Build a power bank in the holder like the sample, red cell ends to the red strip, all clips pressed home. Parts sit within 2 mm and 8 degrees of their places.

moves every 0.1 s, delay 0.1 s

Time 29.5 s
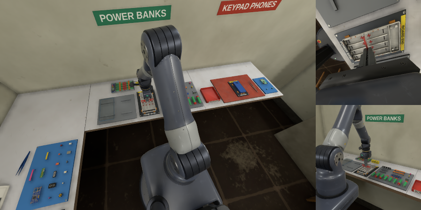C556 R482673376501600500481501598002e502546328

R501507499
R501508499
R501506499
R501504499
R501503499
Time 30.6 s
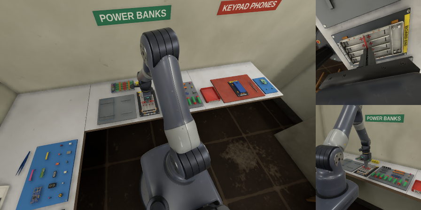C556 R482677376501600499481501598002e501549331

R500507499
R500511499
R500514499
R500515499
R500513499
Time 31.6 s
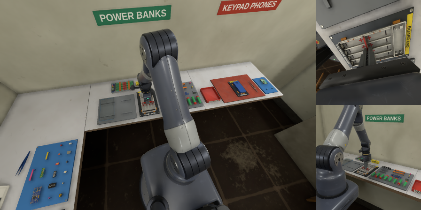C556 R482680375501600500481500598002e500550332

hold
R501499499500500500510
hold
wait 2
R500499500
R500495500
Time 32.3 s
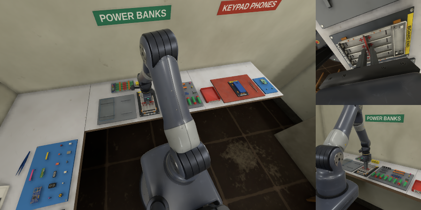C556 R482680375501600500481501598012e500550332

R501491500
R505485504
R511483511
R520487524
R530495535
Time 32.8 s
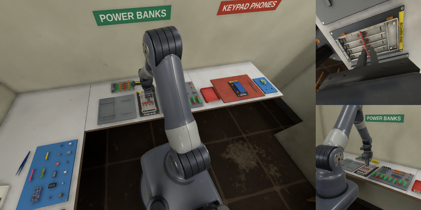C556 R487673381501600500481500598012e505548331

R537499543
R542500549
R542500549
R538501544
R529504533
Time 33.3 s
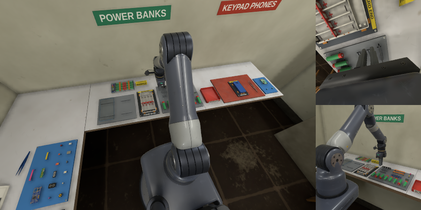C556 R508673406501600499481501598012e516558343

R518506521
R509505510
R503504503
hold
hold
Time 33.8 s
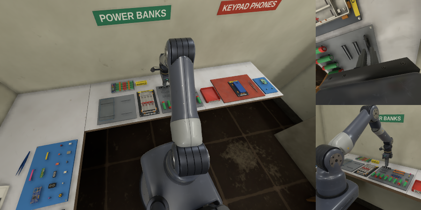C556 R513676412501600499481501598012e519563347

hold
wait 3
R501502499500501500500
R501504499
R500506500
R500506499
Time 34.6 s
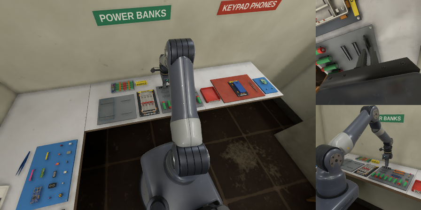C556 R513677412501600499482501598012e519564347

R500504499
R501501499
hold
R501500499500501500488
hold
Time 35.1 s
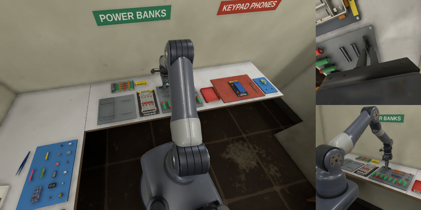C556 R513679412501600499483501598007e519565348

R500499499
hold
hold
R500495499
R499490499
R496484497
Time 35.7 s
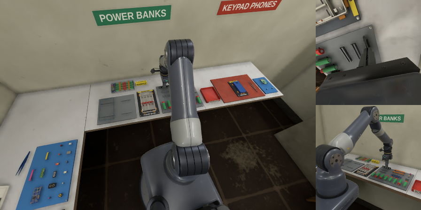C556 R513677412501600499483501599002e519564347

R490481493
R478486487500499500500
R467493480
R459498476
R456499473
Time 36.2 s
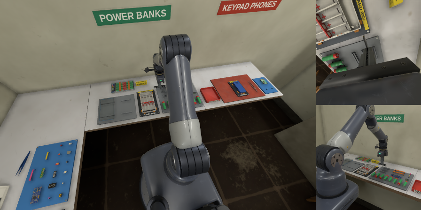C556 R499672404502600499482501598002e511557341

R456499473500499501500
R460500476
R468501481
R480501487
R491501493
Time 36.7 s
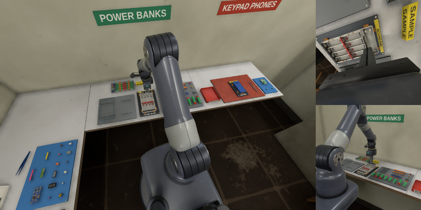C556 R480672393501600500481501598002e501554336

R497501498
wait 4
R501499499
hold
hold
R501503499
R501507499
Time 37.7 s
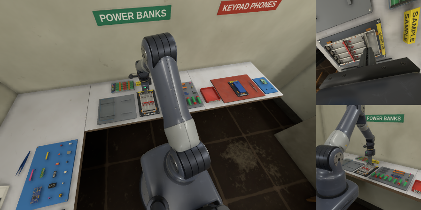C556 R479673393501600500481501598002e501555336

R501508498
R501506499
R501504499
R501503499
R501501500
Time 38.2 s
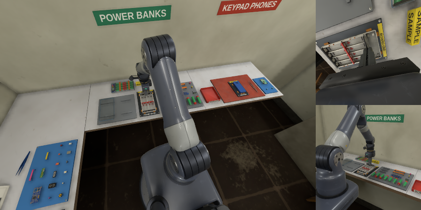C556 R479677392501600499481501598002e500557338

R501500501
R500500501
R500500500
R500500499
R500502499
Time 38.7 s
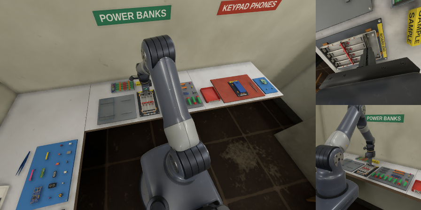C556 R479677393501600499481501598002e500557338

R500504499
R501505499
R501504499
R501503499
hold
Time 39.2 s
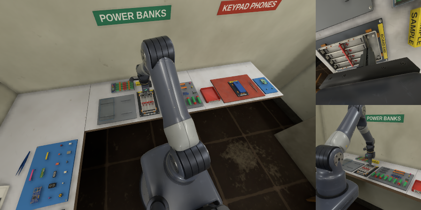C556 R479680393501600500481501598002e500559339

hold
R501500499500500500510
hold
hold
hold
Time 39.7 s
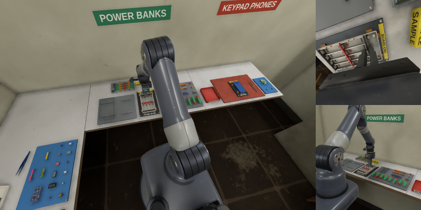C556 R479680392501600500481501598012e500559339

R500497499
R500492499
R504487500500502500500
R510483500500505500500
R521484501500513500540
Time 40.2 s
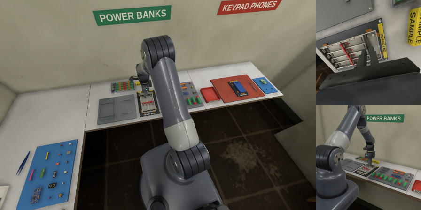C556 R480676393501600499484501599012e501556337

R534491502500523500540
R547497503500531500540
R555499504500536500537
R559499504500538500500
R560499504500539500500
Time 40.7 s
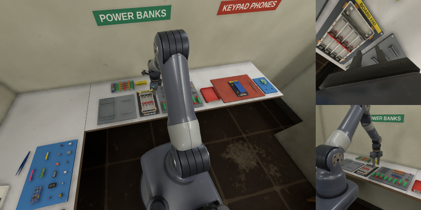C556 R503673394500600499536501593050e515552338

R559500504500539499500
R560500504500539499500
R558500504500538500500
R555500504500536500500
R545502503500530499500
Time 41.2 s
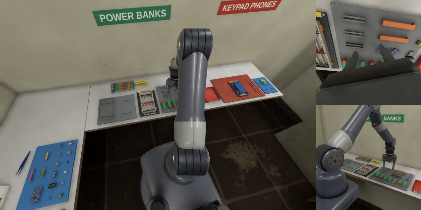C556 R535673396500600499589501545064e532553339

R532505502500521499500
R519506501500512500500
R507505500500505500500
hold
hold
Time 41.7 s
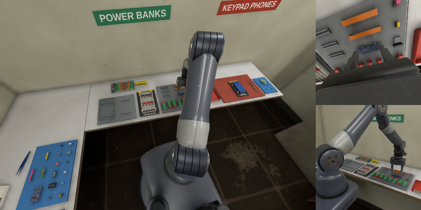C556 R547676397500600499598501518064e538555340

hold
hold
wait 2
R500502499500501500500
R500505499500502500500
R500508499
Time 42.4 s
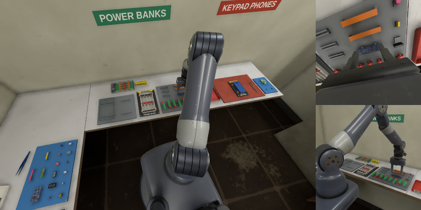C556 R547677397500600499599500517064e538556341

R500509499
R500508499
R500506499
R500504499
hold
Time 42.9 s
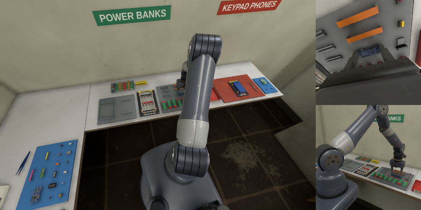C556 R547681397500600499599500517064e538558343

hold
R500501499500501500488
hold
hold
hold
hold
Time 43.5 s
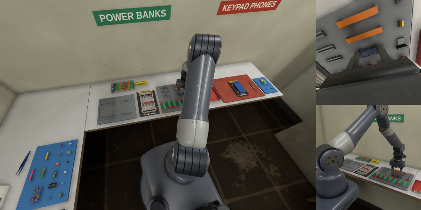C556 R547681397500600499599500516055e538558343

R500501499500500500496
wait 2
R500497499
R499492499
R494486499
R487484499500499500500
R472489499
R458495500
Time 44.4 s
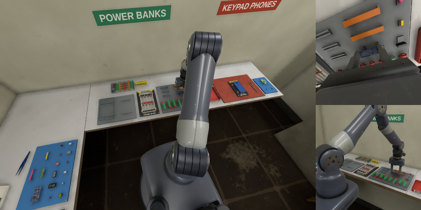C556 R543675397500600499599500516055e534554340

R448498500
R442499500
R440499500500499501500
R440500500
R439500499
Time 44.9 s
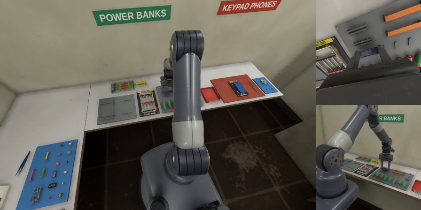C556 R513675398500600499598500517055e517555340

R441499499500499500500
R443499500
R448501500
R461503500
R475505500
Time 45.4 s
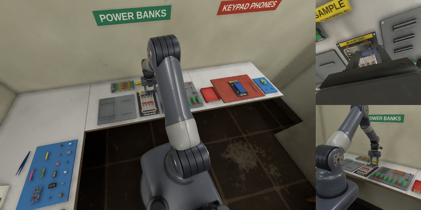C556 R484675398501600499598499518055e503558340

R488504499
R496502499
hold
R501500500500499500500
hold
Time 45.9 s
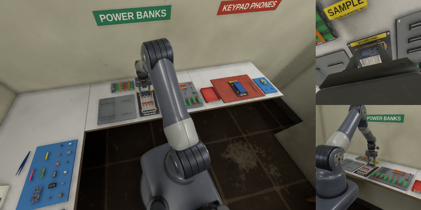C556 R477677399501600499598500518055e499561341

hold
hold
R501499499
R502499499
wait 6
R500501499501500500500
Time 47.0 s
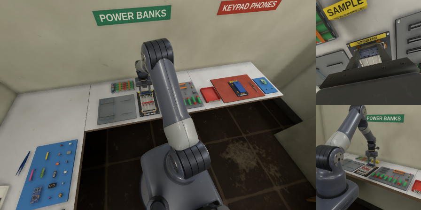C556 R477677399501600499598499519055e499561341

R500502499
R501503499
R501503499
R501503499
hold
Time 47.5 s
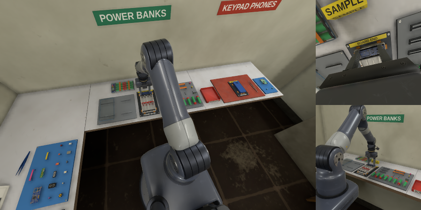C556 R477679399501600500598499519055e499562341

R501500500
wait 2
R500500500
R500500499
hold
R501499499
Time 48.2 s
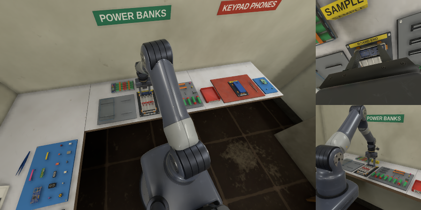C556 R477680399501600500598499519055e499562341

R502500499
R502501499
R501501499
R501501500500500500500
hold
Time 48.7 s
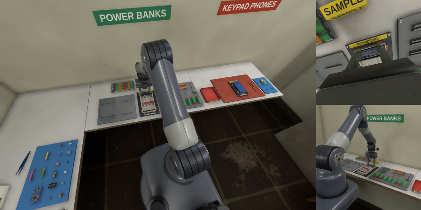C556 R477680399501600500598499519055e499562342

hold
R501500499501500500510
R501500499501500500504
R502498499500500500500
R503493500
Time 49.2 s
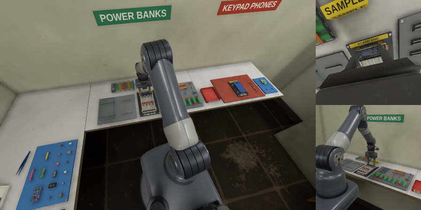C556 R477680399500600500598500519058e499562341

R505487500501500500500
R511479500502500500500
R523482499504500501476
R540490499507500501500
R555496499510500502500
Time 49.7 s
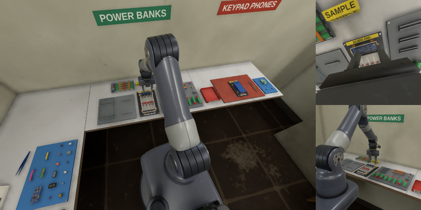C556 R487673398499600506598500519041e506554337

R564498499511500502500
R567499499512500502500
R568500499513500502500
R569500499513501502500
R567499499512501502500
